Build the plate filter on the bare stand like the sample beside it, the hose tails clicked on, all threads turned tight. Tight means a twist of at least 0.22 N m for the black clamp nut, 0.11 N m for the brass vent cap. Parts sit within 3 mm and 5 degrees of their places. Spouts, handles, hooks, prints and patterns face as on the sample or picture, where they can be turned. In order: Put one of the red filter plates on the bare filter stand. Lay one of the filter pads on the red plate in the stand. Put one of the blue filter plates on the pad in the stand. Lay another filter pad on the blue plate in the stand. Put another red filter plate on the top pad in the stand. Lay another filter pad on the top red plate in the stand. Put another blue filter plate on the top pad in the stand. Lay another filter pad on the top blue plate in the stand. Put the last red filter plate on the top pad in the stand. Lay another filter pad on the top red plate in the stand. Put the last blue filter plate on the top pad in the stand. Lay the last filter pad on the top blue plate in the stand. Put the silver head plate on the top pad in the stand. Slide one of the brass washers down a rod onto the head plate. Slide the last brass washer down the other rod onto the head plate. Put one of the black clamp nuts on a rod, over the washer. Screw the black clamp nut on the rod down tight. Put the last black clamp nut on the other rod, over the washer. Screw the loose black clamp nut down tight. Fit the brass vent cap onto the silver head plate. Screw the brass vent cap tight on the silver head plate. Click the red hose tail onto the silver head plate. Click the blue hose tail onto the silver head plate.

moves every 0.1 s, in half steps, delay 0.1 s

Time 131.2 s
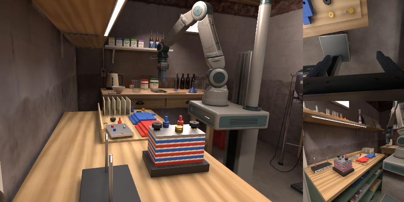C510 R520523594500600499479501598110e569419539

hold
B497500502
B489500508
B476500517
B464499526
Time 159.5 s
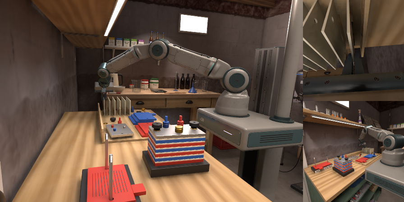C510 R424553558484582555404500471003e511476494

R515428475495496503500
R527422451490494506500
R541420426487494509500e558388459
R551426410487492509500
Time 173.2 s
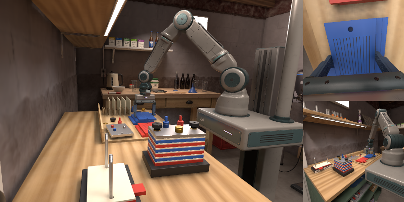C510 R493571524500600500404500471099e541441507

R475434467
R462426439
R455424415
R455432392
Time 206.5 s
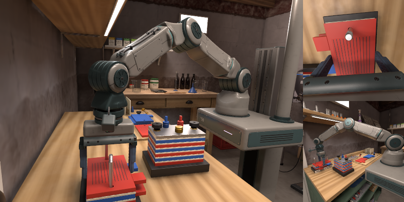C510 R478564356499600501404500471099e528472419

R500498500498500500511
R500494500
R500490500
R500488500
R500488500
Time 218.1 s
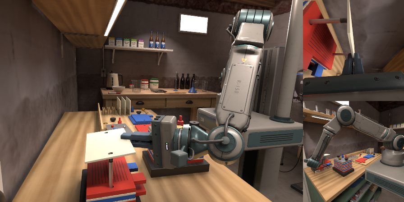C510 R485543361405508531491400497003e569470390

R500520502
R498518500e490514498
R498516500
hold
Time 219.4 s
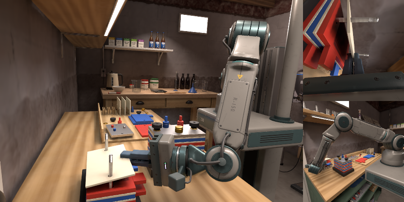C510 R485556361406512531486401496003e567478388

R500510502
hold
hold
R500500500
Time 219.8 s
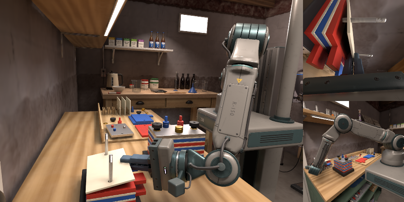C510 R485558361406512531486401496003e566480387

hold
R500500500500500500510
R502498499
R507498498
R509498498
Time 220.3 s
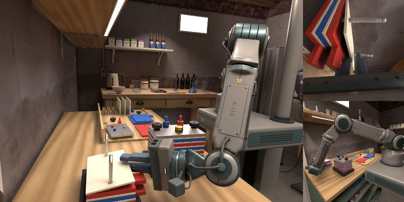C510 R485558361406512531486401496013e566480387

R509498498
R509498498
R513500497
R522498493
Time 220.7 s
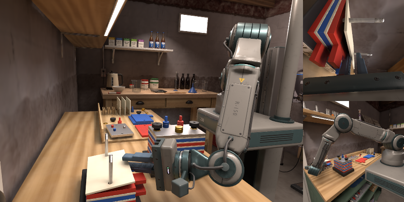C510 R487557360406512531486401496013e567480387

R531494491
R530488495501500496500
R519480505502500490500
R504466526507500481500
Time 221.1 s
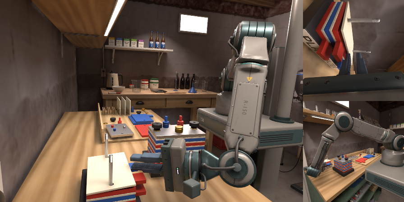C510 R492557359406513531485401495013e570478387

R492454548512502470500
R484442572514502460500
R479436592517502455500
R482440607518502451500
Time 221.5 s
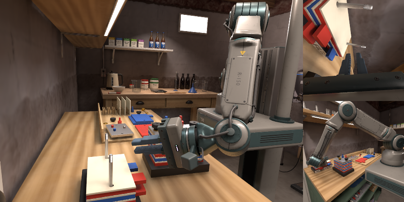C510 R491548367410529533466407488013e567461396

R482448615519502449500
R484456620517502451500
R485464624514502452500
R491472626512500453500
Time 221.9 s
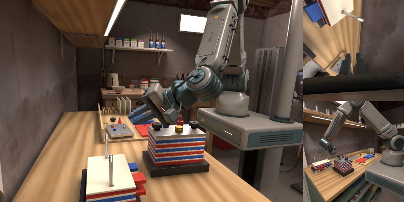C510 R488537390425553539436426478013e562440417

R493478628509500455500
R495484629508500459500
R497490629506500460500
R499498630502500459500
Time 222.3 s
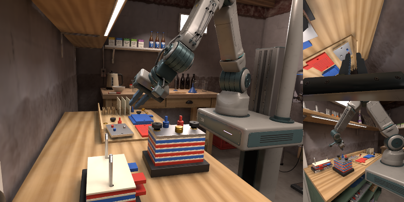C510 R486532417445571543417451473013e561429437

R498502631500500461500
R500506630497500464500
R503510629494502466500
R505514629491502469500
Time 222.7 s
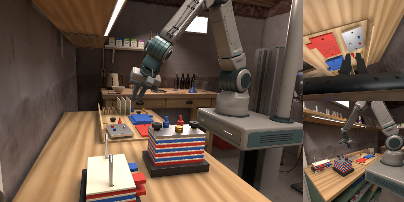C510 R486533443466583543407476473013e560424452

R503518629489500470500
R505522627486500474500
R506524625484500475500
R506530623481500479500
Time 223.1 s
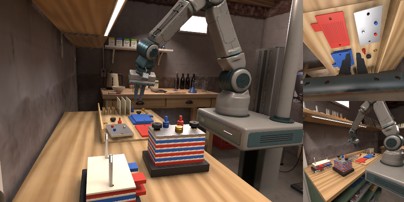C510 R487536469485592536403494475013e558423465

R506532623480500483500
R507536621479498486500
R507540619478498488500
R506548615475496492500
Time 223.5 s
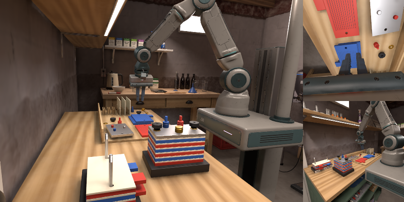C510 R488543494498597522403503476013e553426478

R505552611476496496500
R505558596477496500500
R504558575483496502500
R503550546489496501500
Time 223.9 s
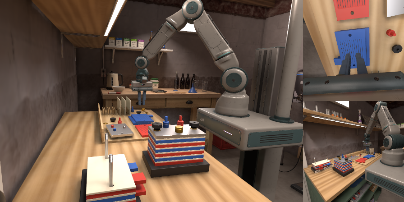C510 R489553516501600505404503473013e548432497

R501536521496498501500
R500520506
hold
hold
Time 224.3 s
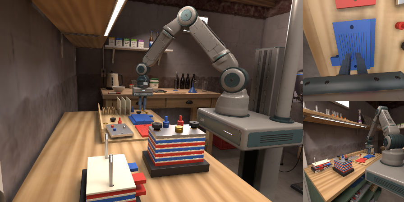C510 R489561523500600500404501471013e545437505

hold
R500502498500500500540
R500506498500500500540
R500508498500500500540
R500508500500500500540
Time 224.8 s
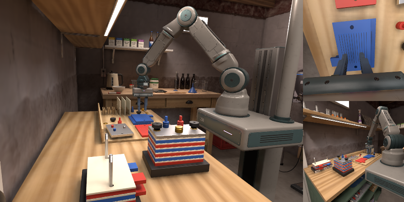C510 R489562523500600500404501471043e544437505

R498508500500500500540
R498512500500500500528
R499524498
R500536498
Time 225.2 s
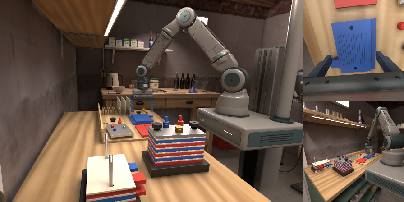C510 R489564523501600500404501471110e543439506

R500538498
R500532500
R500526500
R500520500
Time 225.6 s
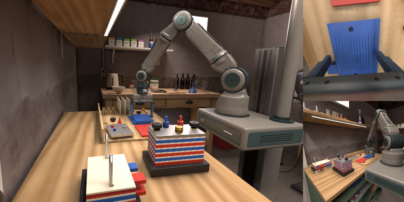C510 R489571522501600500404501471110e540442507

R500512500
hold
hold
hold
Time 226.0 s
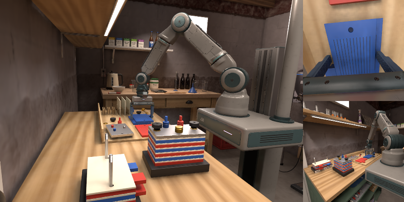C510 R489574522501600500404501471110e538444508

R500500500500500502476
hold
hold
hold
R498494500
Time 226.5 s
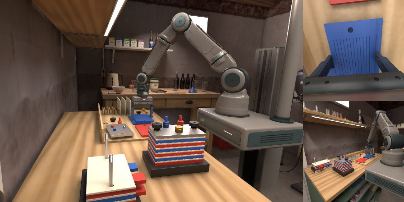C510 R489574522500600500404500471099e538444508

R498480500
R493464488
R482448465
R470438437500498498500
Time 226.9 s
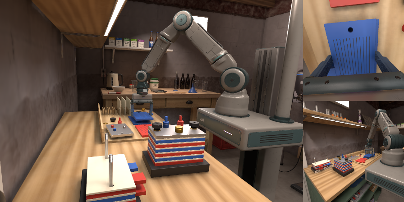C510 R488569521500600500404500471099e540442507

R464430413
R466430397
R469434385
R474440380
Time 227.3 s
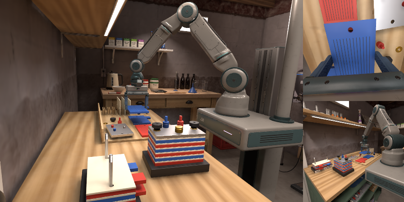C510 R482555503500600501404501471099e543435496

R479446377
R486452375
R493458372
R498464370
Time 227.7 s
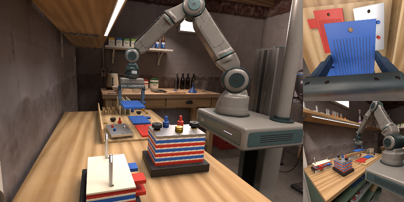C510 R478545477500600501404501471099e545431484

R502470369
R504474367500500502500
R507478366
R511482367
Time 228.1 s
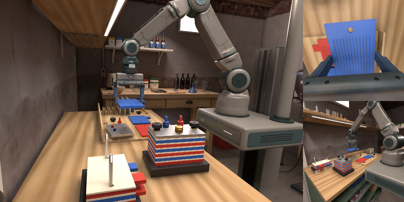C510 R478539450500600501404500471099e546429473

R513486367
R515490368
R517494366
R517498364
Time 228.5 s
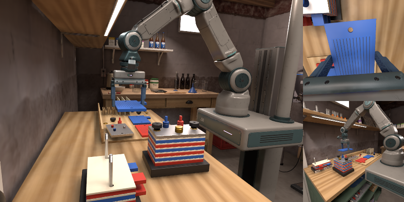C510 R481536423499600501404500471099e546431462

R517500366
R513502365
R511504367
R505506365
